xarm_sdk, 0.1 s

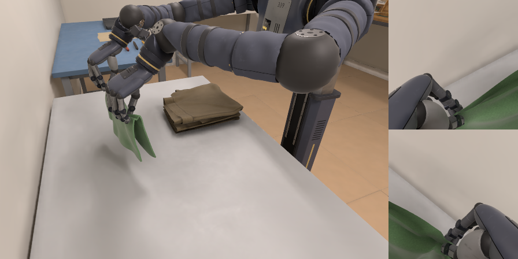R 665 -26 206, 7 9 -99, 97 24 9, 4, tips 19 33 125, 21 51 126, 6 52 127, -13 47 122, -28 49 109. L 618 169 209, 10 -5 -99, -97 -24 -9, 2, tips 16 -32 125, 22 -50 125, 7 -49 126, -13 -47 122, -28 -49 109. Base. Camera 594 751 534, -22 -80 -56, -96 27 0
right.set_servo_cartesian([665.1, -26.1, 206.2, 175.0, -4.1, 104.0])
right.set_gripper_position(31)
right.move_thumb(19.2, 33.1, 124.8)
right.move_index(21.2, 51.4, 125.9)
right.move_middle(6.2, 51.9, 126.7)
right.move_ring(-12.7, 47.2, 121.7)
right.move_little(-27.9, 49.0, 109.3)
left.set_servo_cartesian([617.8, 169.4, 208.5, -174.9, -4.2, -76.7])
left.set_gripper_position(17)
left.move_thumb(16.2, -32.3, 125.1)
left.move_index(22.2, -49.6, 125.5)
left.move_middle(7.4, -48.8, 126.0)
left.move_ring(-12.8, -47.3, 121.8)
left.move_little(-27.9, -49.5, 108.7)
base.move(0.0, 0.0, 0.0)

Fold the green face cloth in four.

right.set_servo_cartesian([660.2, 11.5, 207.4, 174.5, -4.0, 105.3])
right.set_gripper_position(2)
right.move_thumb(18.9, 67.3, 109.5)
right.move_index(19.0, 31.3, 117.0)
right.move_middle(4.5, 40.3, 120.5)
right.move_ring(-12.5, 47.4, 121.2)
right.move_little(-27.7, 49.8, 109.3)
left.set_servo_cartesian([608.5, 206.4, 208.2, -174.2, -4.0, -75.3])
left.set_gripper_position(0)
left.move_thumb(19.1, -67.5, 109.8)
left.move_index(18.8, -30.5, 116.3)
left.move_middle(5.2, -38.8, 120.6)
left.move_ring(-12.8, -47.2, 121.8)
left.move_little(-27.8, -49.3, 108.7)
